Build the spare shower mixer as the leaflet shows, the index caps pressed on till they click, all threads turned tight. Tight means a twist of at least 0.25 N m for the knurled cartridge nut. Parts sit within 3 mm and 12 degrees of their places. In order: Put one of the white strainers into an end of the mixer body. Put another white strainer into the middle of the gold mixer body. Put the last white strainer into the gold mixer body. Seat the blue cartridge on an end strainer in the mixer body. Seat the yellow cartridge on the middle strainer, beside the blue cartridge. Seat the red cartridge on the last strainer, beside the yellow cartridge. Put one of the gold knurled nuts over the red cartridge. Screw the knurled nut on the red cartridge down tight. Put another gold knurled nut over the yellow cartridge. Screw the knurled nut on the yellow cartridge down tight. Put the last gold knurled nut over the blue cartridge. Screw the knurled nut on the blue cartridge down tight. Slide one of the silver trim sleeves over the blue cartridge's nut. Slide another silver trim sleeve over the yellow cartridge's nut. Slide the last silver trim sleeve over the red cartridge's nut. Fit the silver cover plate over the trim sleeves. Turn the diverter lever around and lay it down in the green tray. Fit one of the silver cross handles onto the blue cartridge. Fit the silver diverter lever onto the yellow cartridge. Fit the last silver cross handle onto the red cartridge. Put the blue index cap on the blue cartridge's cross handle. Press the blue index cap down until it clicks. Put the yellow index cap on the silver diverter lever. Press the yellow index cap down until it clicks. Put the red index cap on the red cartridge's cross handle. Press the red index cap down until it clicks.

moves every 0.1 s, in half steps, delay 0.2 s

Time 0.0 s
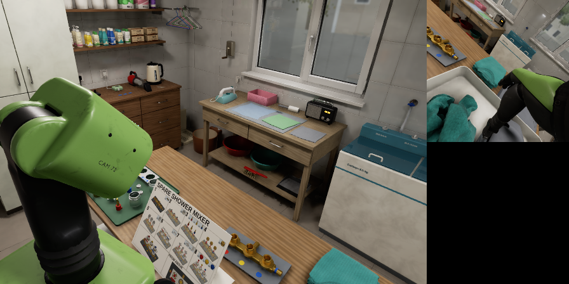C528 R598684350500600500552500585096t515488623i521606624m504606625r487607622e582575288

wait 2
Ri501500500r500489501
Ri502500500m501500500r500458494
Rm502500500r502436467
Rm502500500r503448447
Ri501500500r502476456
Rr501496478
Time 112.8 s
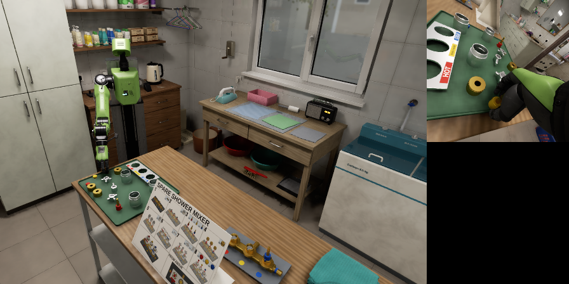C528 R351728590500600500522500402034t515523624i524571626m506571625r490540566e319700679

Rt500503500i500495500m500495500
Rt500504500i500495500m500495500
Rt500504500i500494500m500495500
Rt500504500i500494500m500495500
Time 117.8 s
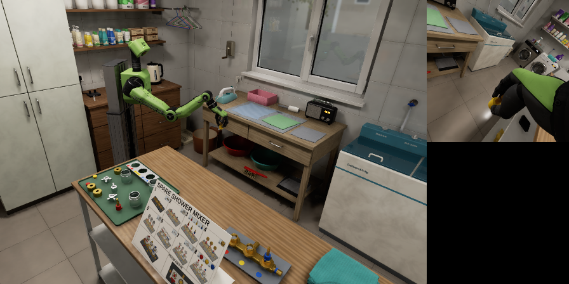C528 R521695689500600500596500473017t515530624i524561626m506563625r490543555e436685702

R498498500 B508501559
B507501553
B507501547
B506501541
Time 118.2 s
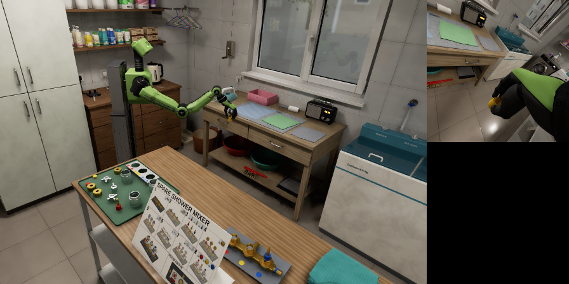C528 R536695724500600500600500492017t515530624i524561626m506563625r490543555e450685720

R500500500 B505500534
B503500526
R498498498 B502500519
B502500512
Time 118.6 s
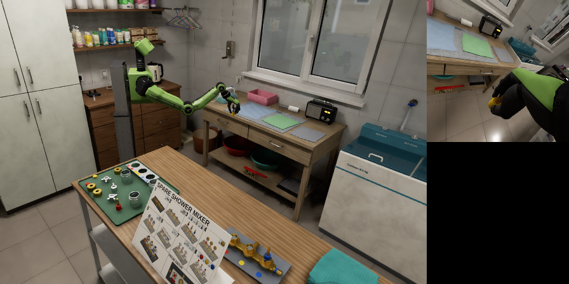C528 R542695748500600500600500505017t515530624i524561626m506563625r490543555e458685733

R500500498
B502500500
B505500496
B509500494
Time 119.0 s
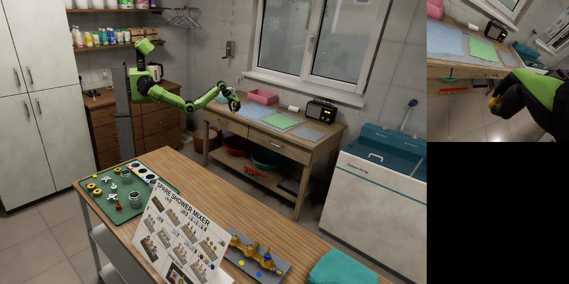C528 R544695755500600500600500509017t515530624i524561626m506563625r490543555e460685737

B513500491
B517500489
B521500486
B524500484
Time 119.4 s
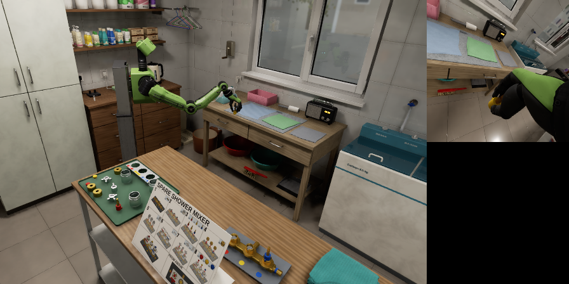C528 R547695753500600500600500507017t515530624i524561626m506563625r490543555e463685737

B528500482
B532500479
R500500500 B535499477
B538499475
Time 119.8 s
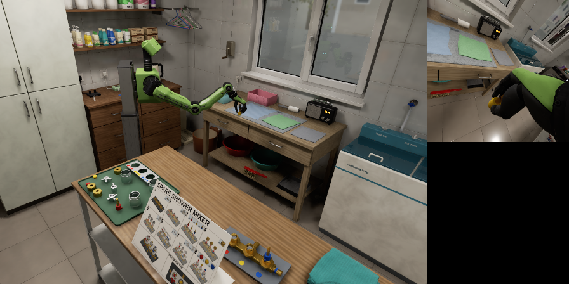C528 R556695747500600500600500503017t515530624i524561626m506563625r490543555e471685734

R500500498 B542499475
B545499473
B548499471
B551499468
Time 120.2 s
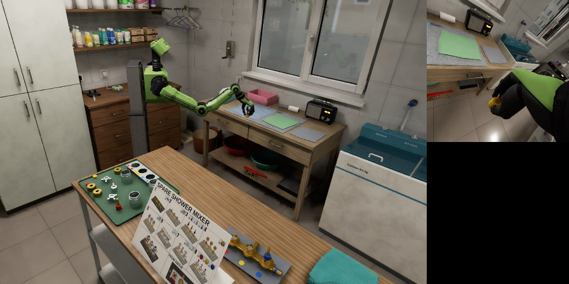C528 R570695737500600500600500496017t515530624i524561626m506563625r490543555e485686730

B554498466
R500500498 B557498464
B559498465
B561498464
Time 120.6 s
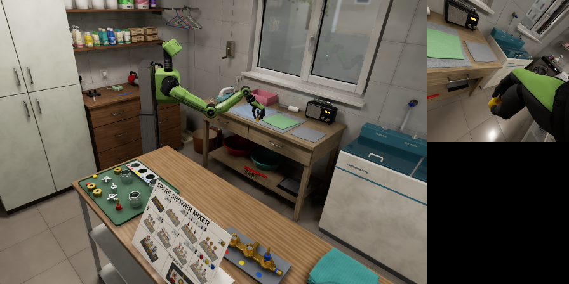C528 R588695721500600500599500486017t515530624i524561626m506563625r490543555e502685722

B564498461
B566498460
B568497458
B569497457
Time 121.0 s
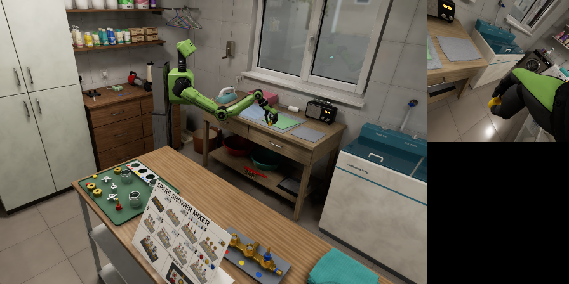C528 R608695701500600500597500475017t515530624i524561626m506563625r490543555e523686711

B571497457
B573497457
B574497456
B574497455
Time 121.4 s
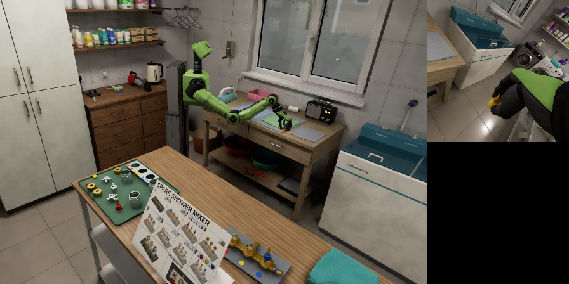C528 R627695674500600500593500463017t515530624i524561626m506563625r490543555e544686696

B575496454
B576496453
B577496455
B576497456
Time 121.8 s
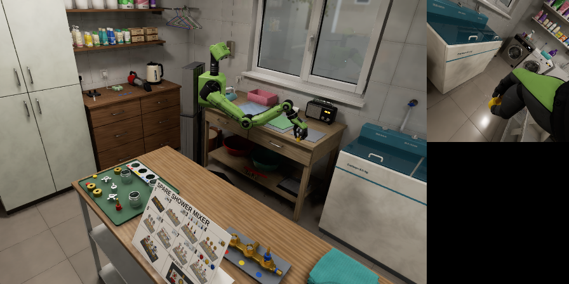C528 R644695644500600500587500450017t515530624i524561626m506563625r490543555e565686677

B576497455
B577496453
B577496453
B576496455
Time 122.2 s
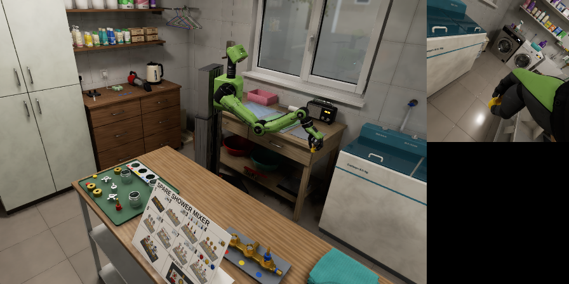C528 R657695611500600500579500439017t515530624i524561626m506563625r490543555e583686654

Rt502515496i499492497 B574497456
B574497457
B573497456
B571497456
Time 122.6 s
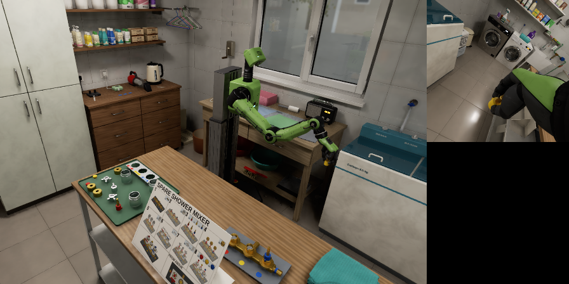C528 R664695575500600500569500428017t515530624i524561626m506563625r490543555e598686629

B569497458
B568497459
B566497460
B564497462
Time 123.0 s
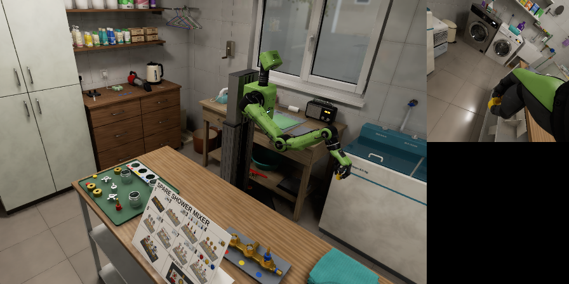C528 R667695542500600500559500419017t515530624i524560625m506562625r490543555e608685604

B562497463
B560497465
B558498467
B555498469
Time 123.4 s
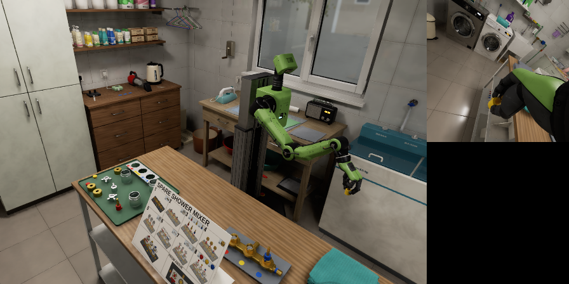C528 R666695511500600500549500413017t515530624i524560625m506562625r490543555e615685581

B552498469
B549498471
B546498473
B543498476
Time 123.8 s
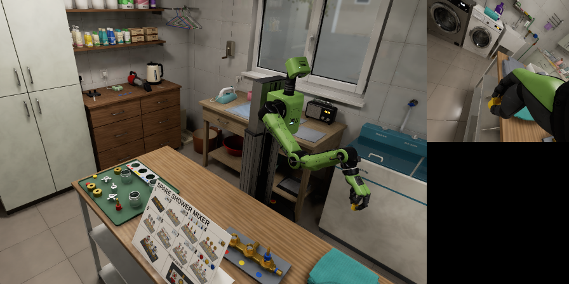C528 R662695486500600500540500408017t515530624i524560625m506562625r490543555e618685560

B539499479
R500498502 B536499481
B533499483
R500498502 B530499485
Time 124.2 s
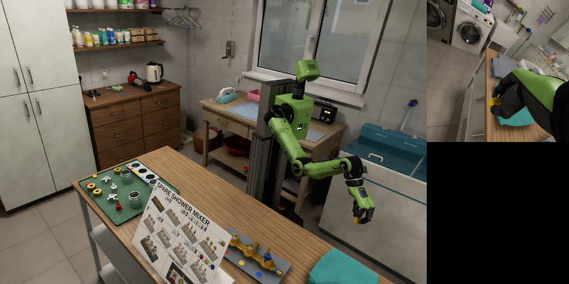C528 R656695466500600500532500405017t515530624i524560625m506562625r490543555e619685543

B525499488
B522499490
B518500492
B515500494
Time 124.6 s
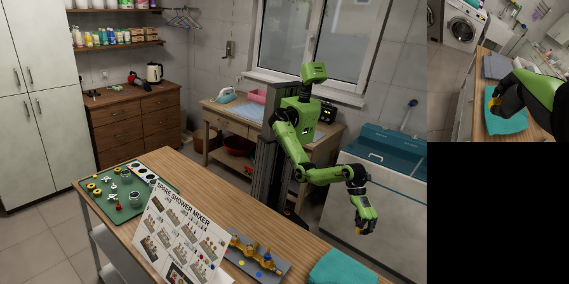C528 R652695452500600500527500404017t515530624i524560625m506562625r490543555e619685532

B511500495
B507500495
hold
hold
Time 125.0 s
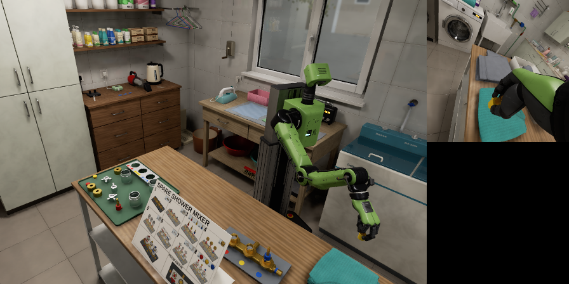C528 R651695446500600500525500403017t515530624i524560625m506562625r490543555e619685526

hold
hold
hold
hold
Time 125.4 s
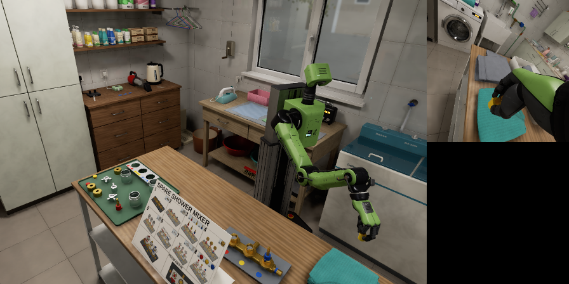C528 R650695445500600500524500403017t515530624i524560625m506562625r490543555e619685525

hold
hold
hold
R482500500500506500500
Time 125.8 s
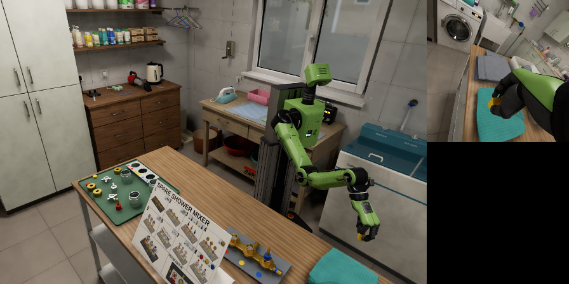C528 R650695445500600500524500403017t515530624i524560625m506562625r490543555e619685525

R462500503500512500500
R444500505500516500500
R432498505500520500500
R420498505500524500500
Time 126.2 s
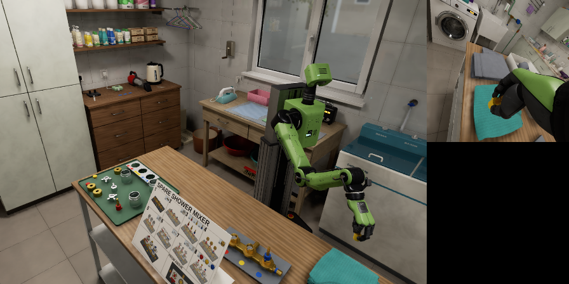C528 R644695446500600500518500402017t515530624i524560625m506562625r490543555e617687525

R412498503500528500500
R408500505500530500500
R404500505500532500500
R404500505502534500500
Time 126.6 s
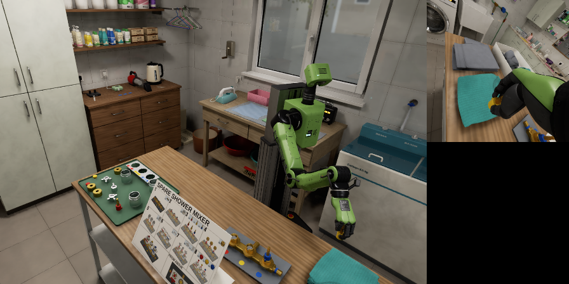C528 R627695446500600500499500400017t515530624i524560625m506562625r490543555e607690525

R404500505502534500500
R404500505500534502500
R404500507500534502500
R406498505500534500500
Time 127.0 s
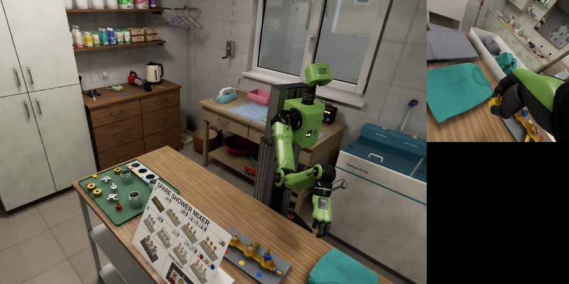C528 R607695447500600500474500403017t515530624i524560625m506562625r490543555e594691525

R408500505500534500500
R408500507500534500500
R408500507500534500500
R406500507500536500500
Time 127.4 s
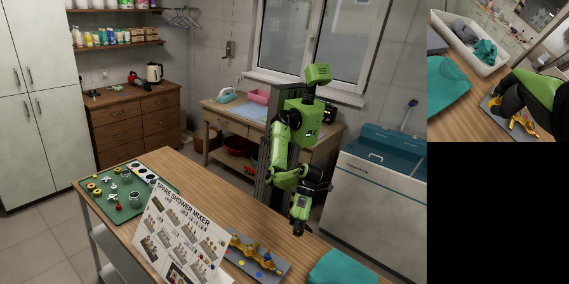C528 R587695448500600500450500413017t515530624i524560625m506562625r490543555e582690526

R406500507500534500500
R408498507500534500500
R410500507500532500500
R416500507500528502500
